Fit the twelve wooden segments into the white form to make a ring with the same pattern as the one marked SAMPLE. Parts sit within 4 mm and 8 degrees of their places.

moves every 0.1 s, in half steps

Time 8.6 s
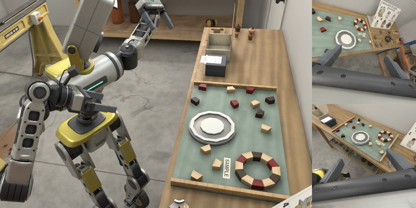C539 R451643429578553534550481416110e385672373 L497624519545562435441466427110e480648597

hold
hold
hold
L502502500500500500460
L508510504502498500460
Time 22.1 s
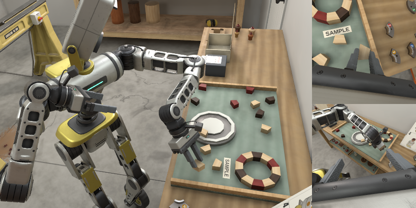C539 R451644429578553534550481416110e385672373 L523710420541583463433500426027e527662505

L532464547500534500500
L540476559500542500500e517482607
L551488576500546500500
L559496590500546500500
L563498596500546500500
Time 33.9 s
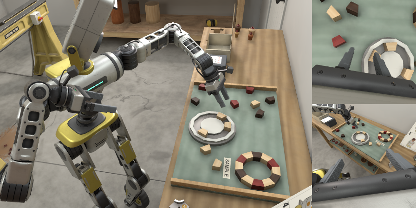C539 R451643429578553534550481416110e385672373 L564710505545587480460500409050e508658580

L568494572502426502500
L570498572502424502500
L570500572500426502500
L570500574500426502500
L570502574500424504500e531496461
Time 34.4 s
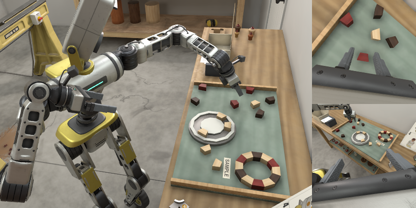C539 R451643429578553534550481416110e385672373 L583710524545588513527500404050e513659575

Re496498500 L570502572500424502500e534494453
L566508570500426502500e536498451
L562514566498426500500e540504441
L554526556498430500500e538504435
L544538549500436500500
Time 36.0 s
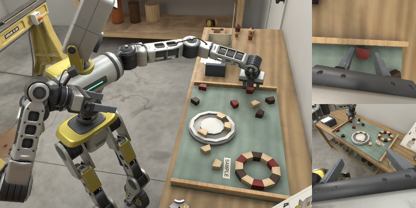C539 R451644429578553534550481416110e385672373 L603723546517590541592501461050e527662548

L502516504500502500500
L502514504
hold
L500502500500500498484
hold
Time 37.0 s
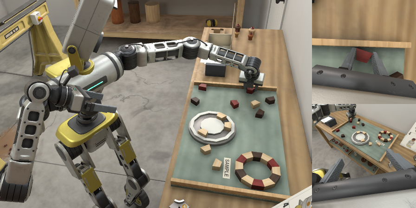C539 R451644429578553534550481416110e385672373 L604725547518590540592500460041e527663549

hold
hold
L500498494
L498496490
L496498486
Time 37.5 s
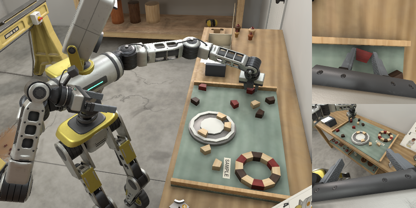C539 R451644429578553534550481416110e385672373 L603725545518590540592499460041e527663548

L496500488
L498502492
L500504496500500502510
L500504498500500502509
hold
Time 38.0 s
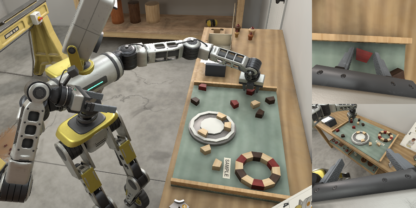C539 R451644429578553534550481416110e385672373 L603726544517590540592500460050e527663547

hold
hold
L498492498
L498484496
L498478496
L498478496502502498500
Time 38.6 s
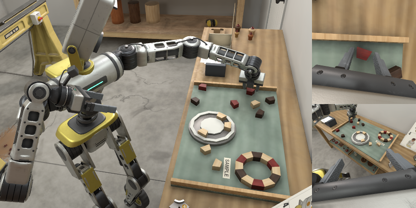C539 R451644429578553534550481416110e385672373 L602722543517590540592500460050e527662548

L498476496502512498500
L498476496502526500490
L496476496504546498500
L496478496504562496500
L494478500504574496500
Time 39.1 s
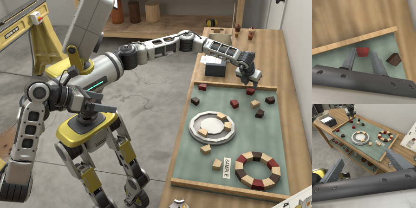C539 R451644429578553534550481416110e385672373 L601716542534588533570500428040e523660559

L492480500504578496500
L490488502504580494500
L488498506502580494500
L492510506502582494500
L498518502502580494500
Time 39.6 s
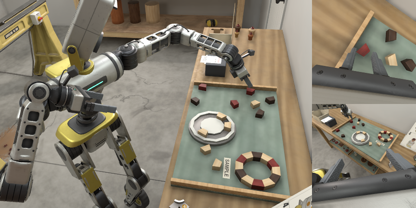C539 R451643429578553534550481416110e385672373 L599715543552585502503500400040e510659578

L504524500500574494500
L506522498498564494500
L508520500500546494500
L508518498500528496500
hold
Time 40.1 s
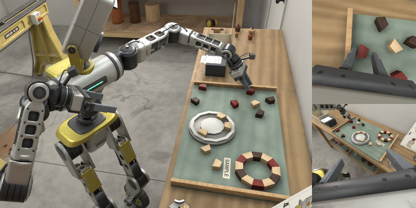C539 R451644429578553534550481416110e385672373 L601720543552583478461500408040e507658581

L500504498500504500500
hold
hold
L504510500500506502500
L508518498500512502500
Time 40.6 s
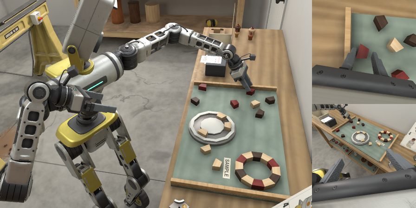C539 R451643429578553534550481416110e385672373 L601722542550583476458500409040e508659580

L508522496500516500500
L506520496500516500500
L504512498
L502504500500502500480
hold
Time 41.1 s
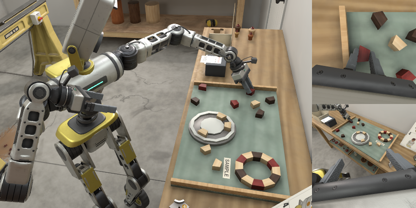C539 R451643429578553534550481416110e385672373 L602725542548583472450500413027e510659578

L500498500
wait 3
L500498500500500500490
hold
L500500500
hold
hold
L500486500
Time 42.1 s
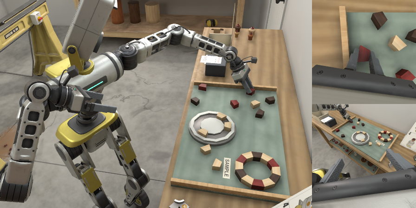C539 R451644429578553534550481416110e385672373 L603725542548583472450500413027e510659578

L500470500
L496450496500502500500
L492438488500504500500
L483440477500510500500
L475450465500518500500
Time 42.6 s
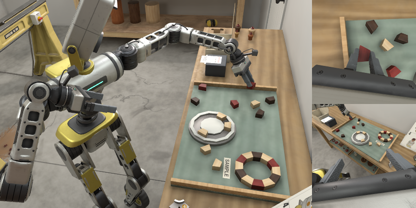C539 R451644429578553534550481416110e385672373 L601712539547583471447500415027e508658580

L466464451500524500500
L458476439500528500500
L450488428500530500500
L443496420500530500500
L439500416500530500500
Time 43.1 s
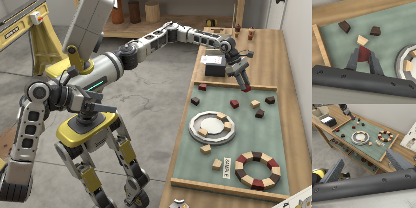C539 R451644429578553534550481416110e385672373 L589707522539583460428501431027e506657582

L439502414498530500500
L439502414498530502500
L439500414500530502500
L439502414500532500500
L439506416500530500500
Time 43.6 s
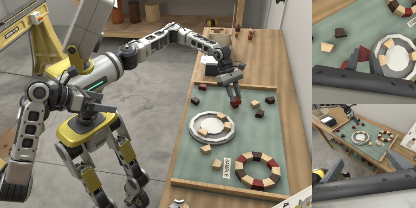C539 R451644429578553534550481416110e385672373 L573707500526583451411500453027e509658579

L446514424500528500500
L454522435500524500500
L471528459498516500500
L485526480498510500500
L494516494
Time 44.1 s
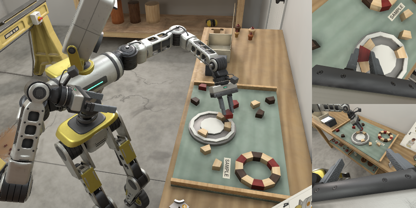C539 R451644429578553534550481416110e385672373 L562713486517583447404500471027e513659574

hold
hold
hold
L500506500
L500512500
L500516500
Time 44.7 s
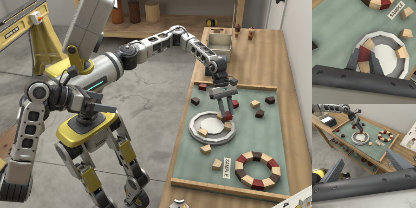C539 R451644429578553534550481416110e385672373 L562714485516583446404500471027e513660574

L500516500
L496518498
L494518498
L494518498
L498518500
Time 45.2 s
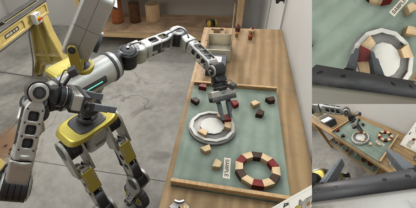C539 R451644429578553534550481416110e385672373 L561719485516583446404500471027e513660574

L500516500
L500514500
hold
hold
hold
L500502500500500502513
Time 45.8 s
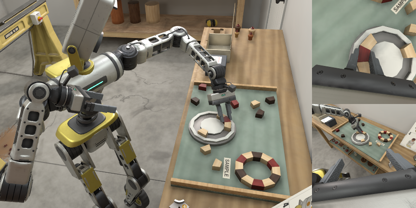C539 R451643429578553534550481416110e385672373 L561722485516583446404500471027e514660574

hold
hold
hold
L500492502
L500480506
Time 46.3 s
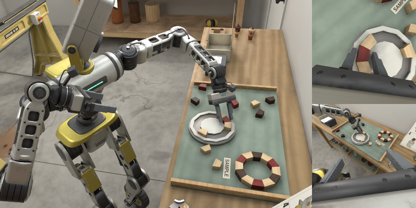C539 R451644429578553534550481416110e385672373 L561721485516583446404499471040e514660574

L500468514
L501462522502500500500
L509464534504502500500
L518472547504502502500
L526480563504502502500
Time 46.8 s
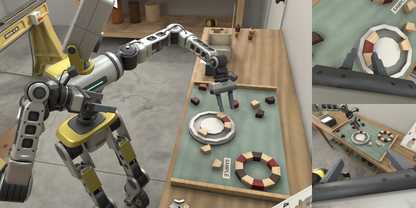C539 R451644429578553534550481416110e385672373 L564713494515584448404500472040e510658578

L534488575506502502500
L539496581508502502500
L541502579508504502500
L538508573508504502500
L532516563508502502500
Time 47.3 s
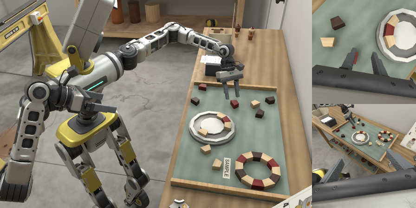C539 R451643429578553534550481416110e385672373 L574712515512588453403500475040e507657580

L528524547508502502500
L523530531506502502500
L515534516506502502500
L508532504
L504524498
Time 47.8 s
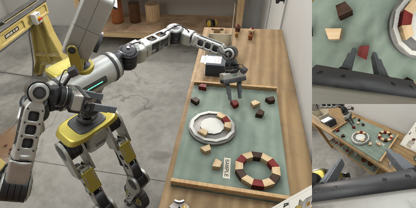C539 R451644429578553534550481416110e385672373 L578720520510590457403500476040e510658578

hold
hold
hold
L500508498
L502518496500502500500
L502522494
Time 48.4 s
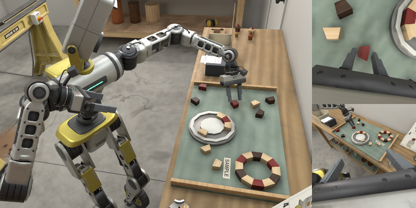C539 R451643429578553534550481416110e385672373 L578723520510590457403500477040e511659577

L502518494
L500510496
L500504500500500500480
L500500500
L500498500
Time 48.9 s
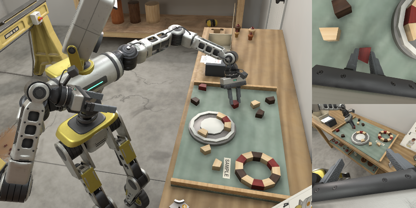C539 R451643429578553534550481416110e385672373 L578725519510590457403500477027e511660576

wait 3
L500500500500500500490
hold
hold
L500486500
L500470500
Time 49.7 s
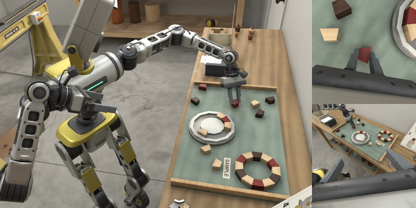C539 R451644429578553534550481416110e385672373 L578724519510590457403500477027e511659577

L496452498500502500500
L490444494500508500500
L480446487500516500500
L467454481500526500500
L455466473500536500500
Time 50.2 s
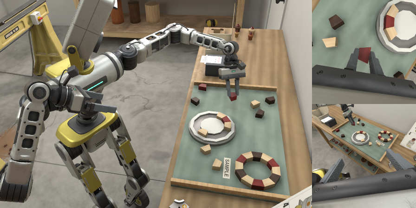C539 R451644429578553534550481416110e385672373 L573710516504590456400500491027e510658578

L447476468500542500500
L433488460500546500500
L422494454500546502500
L416498451500546502500
L414500449500546500500
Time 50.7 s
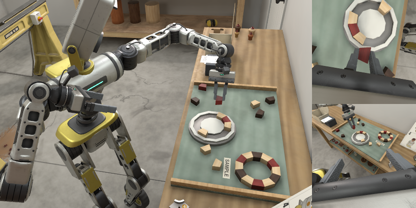C539 R451644429578553534550481416110e385672373 L553708504486590459405500533027e510658578

L412504449500546500500
L414506451500546502500
L427512456500542502500
L441520466500536500500
L461524477500526500500
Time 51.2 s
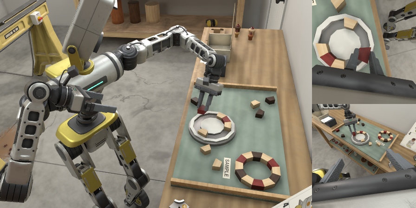C539 R451644429578553534550481416110e385672373 L534711493472590467424500565027e513659574

L480522489500516500500
L492514496
hold
hold
hold
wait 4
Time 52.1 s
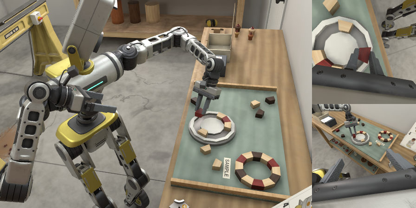C539 R451644429578553534550481416110e385672373 L533714492470590469427500568027e514660573

L502506500
L502514500
L500522500
L498526500
L500526500
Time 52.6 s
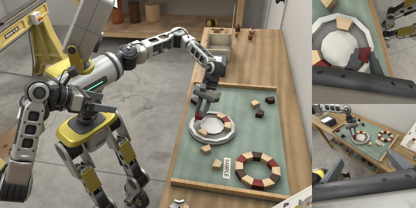C539 R451644429578553534550481416110e385672373 L533718492470590469427500568027e515661572

L500524500
L500518500
L500514500
L500508500
hold
hold
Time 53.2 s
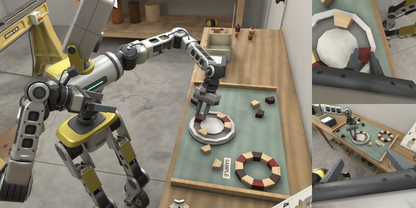C539 R451643429578553534550481416110e385672373 L533722492470590469427500568027e515662572

L500502500500500500513
hold
hold
hold
L502492500
L504478504
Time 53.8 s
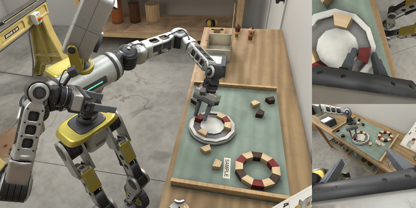C539 R451644429578553534550481416110e385672373 L533722492470590469427500569040e515662572

L506464512
L509456524500498500500
L511458542502496498514
L514464562506492496500
L515476584508488494500
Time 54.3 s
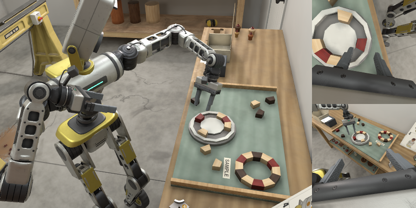C539 R451644429578553534550481416110e385672373 L536712501473591469425500566054e510658578

L517488603510486492500
L518496617512486492500
L518500623512486494500
L518502623512484494500e437480540
L518504619512484492500e441488534
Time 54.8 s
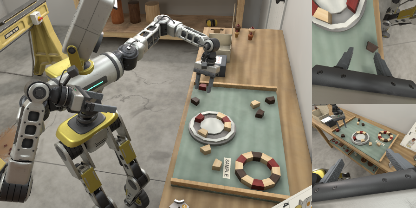C539 R451644429578553534550481416110e385672373 L540710531483595475417500555054e494651590

L515508604512484492500e453486524
L513518588512484494500
L510528568512486496500
L508538550512488496500
L503542530510490496500
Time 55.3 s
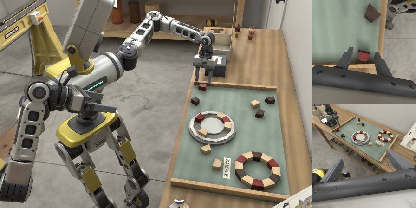C539 R451643429578553534550481416110e385672373 L543716553491598483410499543054e485648594

L500538512506494496500
L500526502502496498500
L500514500
hold
L500500500
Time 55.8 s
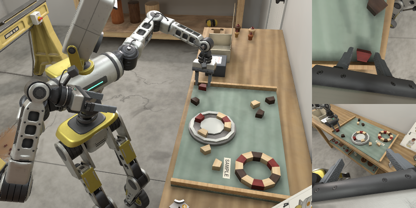C539 R451643429578553534550481416110e385672373 L543722555494599485408500540054e485647594

hold
L500504500
L500514502500502500500
L498522502
L498522500502502500500
L498516498
